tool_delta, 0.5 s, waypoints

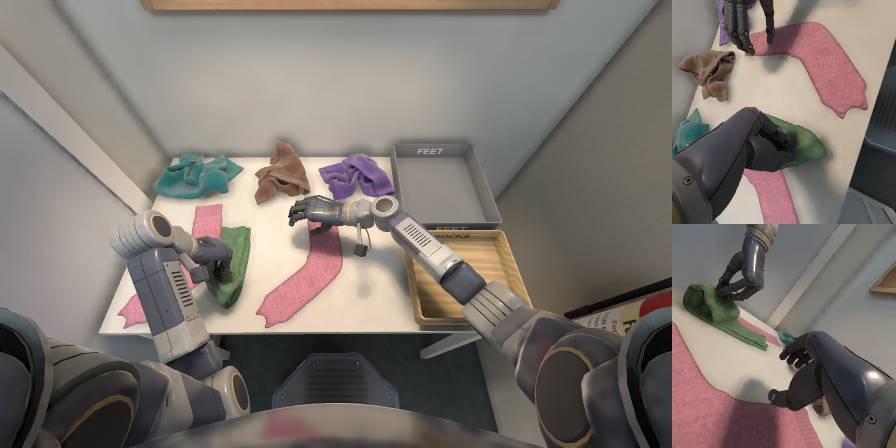R -89 644 392, -56 82 11, -80 -57 17, 50, tips 15 14 125, 21 79 126, 4 79 125, -13 80 122, -27 82 110. L -286 626 237, -22 93 -29, -57 -36 -74, 0, tips 16 -37 126, 22 -52 126, 3 -52 127, -13 -47 122, -28 -49 109. Base. Head 0 58. Camera 1509, 0 85 53, 100 0 0

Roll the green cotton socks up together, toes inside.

R501500501500500500499t500500500m500500500l500500500 L497481512506502495499t500483494i499509497m501506497r500500500l500499500 B500500500 E501499
